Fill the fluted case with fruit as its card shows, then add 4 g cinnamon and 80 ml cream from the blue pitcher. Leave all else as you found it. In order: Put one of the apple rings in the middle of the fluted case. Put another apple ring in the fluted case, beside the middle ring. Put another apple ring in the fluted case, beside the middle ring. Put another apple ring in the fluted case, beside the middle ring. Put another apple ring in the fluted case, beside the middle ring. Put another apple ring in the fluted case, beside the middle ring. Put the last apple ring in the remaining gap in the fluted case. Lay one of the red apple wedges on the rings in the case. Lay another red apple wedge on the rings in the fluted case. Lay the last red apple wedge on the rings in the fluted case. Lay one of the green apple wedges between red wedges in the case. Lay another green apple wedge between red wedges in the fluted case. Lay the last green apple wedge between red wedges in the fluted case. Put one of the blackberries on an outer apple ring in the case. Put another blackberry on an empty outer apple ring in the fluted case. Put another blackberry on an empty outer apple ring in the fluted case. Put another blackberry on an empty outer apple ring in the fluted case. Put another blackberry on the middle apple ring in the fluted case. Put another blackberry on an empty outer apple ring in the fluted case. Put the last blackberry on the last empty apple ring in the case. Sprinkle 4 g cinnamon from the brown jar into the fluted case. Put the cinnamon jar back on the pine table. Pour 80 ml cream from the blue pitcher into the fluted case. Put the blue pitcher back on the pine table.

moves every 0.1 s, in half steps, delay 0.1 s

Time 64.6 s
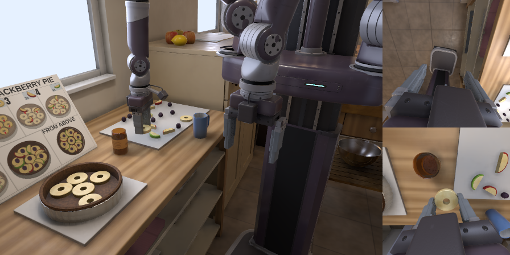C525 R458603464500600501523499597055e471477464 L533576380501600500419500559094e564457392

R480502393497488501500
R480502393497488501500e486508416 Le502500501
R480500393497486501500
R478500393499486502500
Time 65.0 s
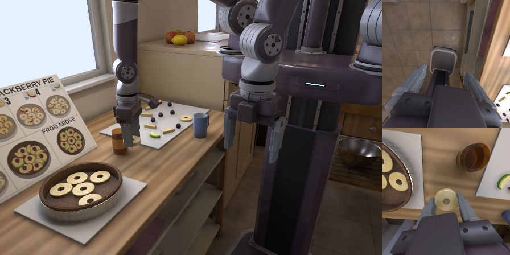C525 R453603445500600501515499599055e469478450 L533576380501600500419500559094e564457392

R476500395499486502500
R476500395497486501500
R475504397497488501500
R476510402498488499500
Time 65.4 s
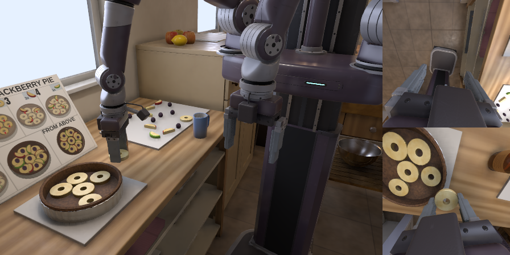C525 R447604420500600501504499600055e472483432 L533576380501600500419500559094e564457392

R479514416499488502500
R485516432499488502500
R491514453499488502500
R496510471497490501500
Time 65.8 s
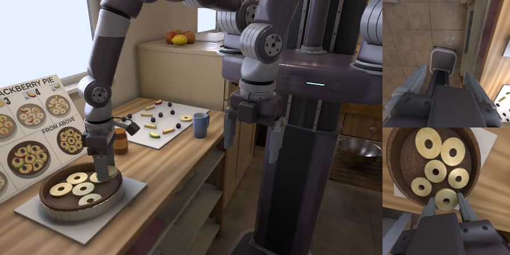C525 R443608406500600501497499600054e473489426 L533576380501600500419500559094e564457392

R500506486
R501500496
hold
hold
hold
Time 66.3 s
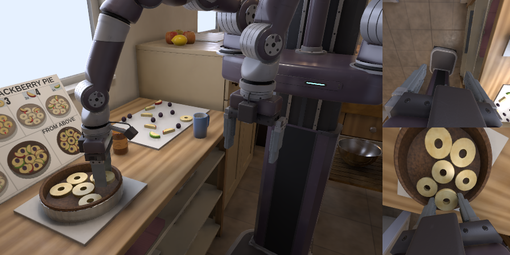C525 R443609403500600500493500600054e473492424 L533576380501600500419500559094e564457392

hold
hold
R503498502
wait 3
R499518502
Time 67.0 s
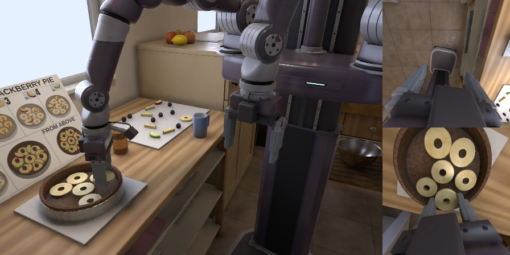C525 R443609404500600500493500600054e473492424 L533576380501600500419500559094e564457392

R496536502
R498538503
R499526502
R502516501
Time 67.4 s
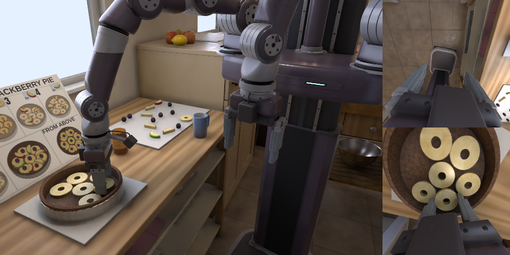C525 R442616404500600500493500600054e472497424 L533576380501600500419500559094e564457392

R503508499502500501515
R504506501502500501510
hold
hold
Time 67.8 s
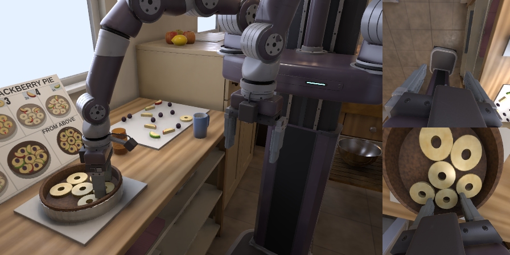C525 R442617404499600500493500600065e472499424 L533576380501600500419500559094e564457392

R505504503
R506486506
R509466516
R516450537
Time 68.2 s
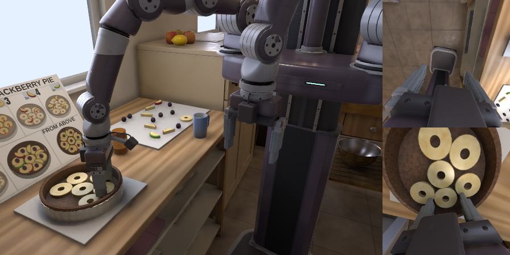C525 R442614405499600500493500600064e472496424 L533576380501600500419500559094e564457392

R530448563500498500500
R538460583500496500500
R544478597502496501508
R543492601502496501500
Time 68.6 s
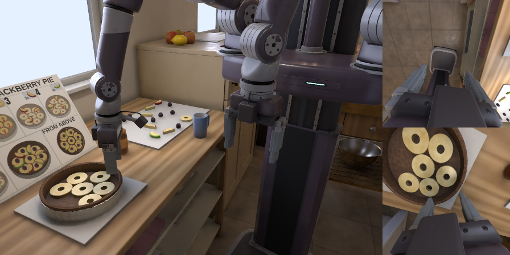C525 R449606421498600500491500600072e472483433 L533576380501600500419500559094e564457392

R542498603
R542500605502498501500
R542498605502496501500
R544496604502496501500
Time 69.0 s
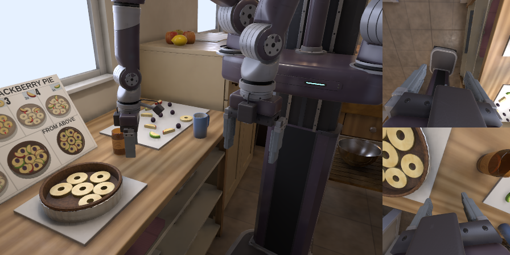C525 R458606443497600500488500599072e471480447 L533576380501600500419500559094e564457392

R544496604502496501500
R544498604
R544498604502498501500
R542498605503496502500
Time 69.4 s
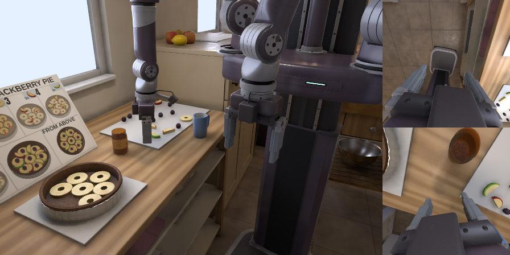C525 R467606465496600499486501599072e479479466 L533576380501600500419500559094e564457392

R542498605503496502500
R544498607502496501500
R544498607
R544498607502498501500
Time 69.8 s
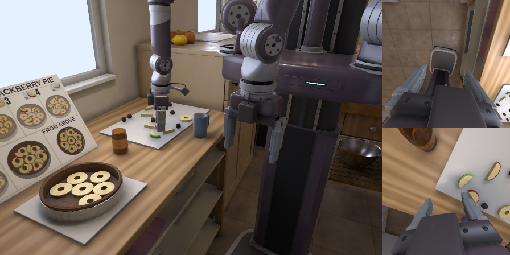C525 R475606486494600498483501599072e488479484 L533576380501600500419500559094e564457392

R544498607503496502500
R545498605
R546500608503498499500
R544502607503496499500
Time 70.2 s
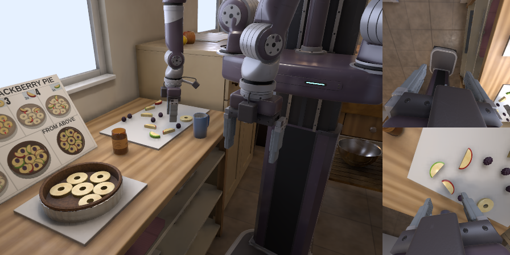C525 R484606508493600498481501598072e495479504 L533576380501600500419500559094e564457392

R544508604
R543516601504496501500
R540526594
R535530581502498501500
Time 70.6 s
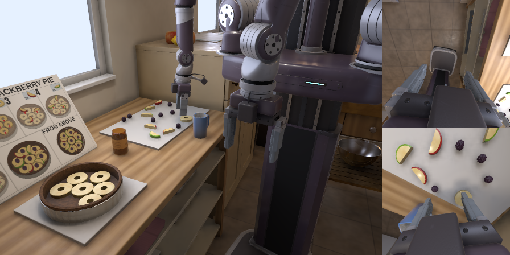C525 R493610528492600498478500598072e502483522 L533576381500600500419500559094e564457392

R526530561502496501500
R517526543
R510518528
R506508516
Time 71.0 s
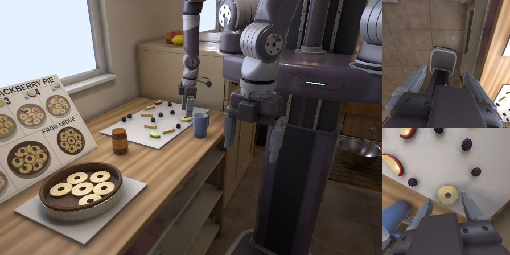C525 R497615538491600498476500597072e506489532 L533575381500600500419500559094e564457392

R503502507
hold
hold
hold
hold
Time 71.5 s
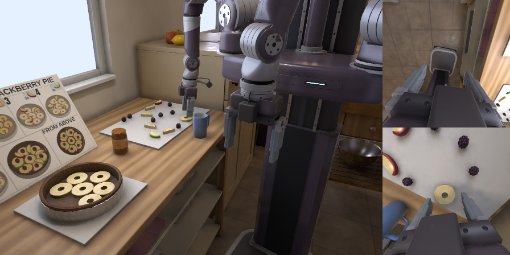C525 R497616539491600498476499597072e506489532 L533575381501600500419500559094e564457392

hold
R499500497
hold
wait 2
R497510493
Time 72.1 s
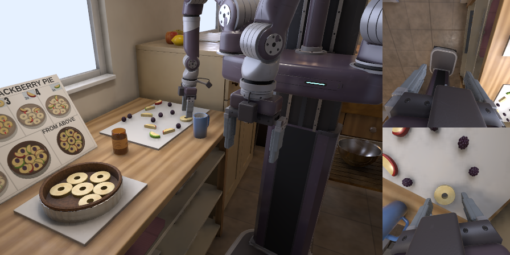C525 R496616539491600498476499597072e506489532 L533575381501600500419500559094e564457392

R494522491
R496526492
R498524496
R500518500
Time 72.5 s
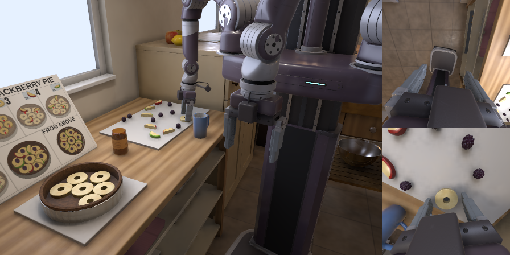C525 R495621537491600498476500597072e505493531 L533575381501600500419500559094e564457392

R500510500
hold
hold
hold
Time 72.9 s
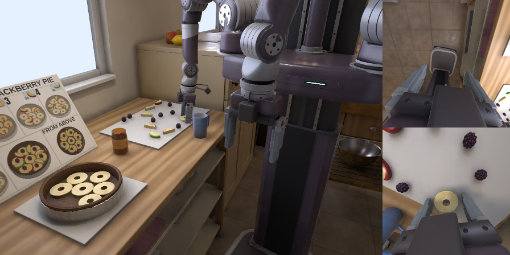C525 R495623538491600498476500597072e505496531 L533575381500600500419500559094e564457392

R501500498500498500480
hold
hold
R502500501501500503494
R501490498
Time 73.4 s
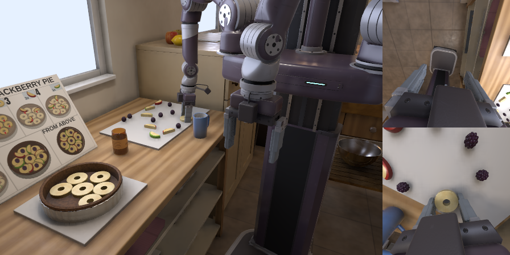C525 R495623537491600498475500597055e505496532 L533576381501600500419500559094e564457392

R499470497
R494450484501498498506
R486436459501496498500
R477440434501490498500
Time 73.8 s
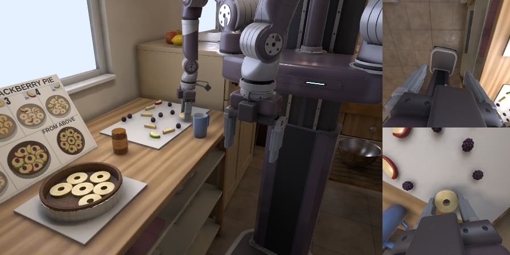C525 R494616535491600499475499597054e504487527 L533575381501600500419500559094e564457392

R468458411502486497500
R463478398503484495500
R461492397503484495500
R462496395502484497500
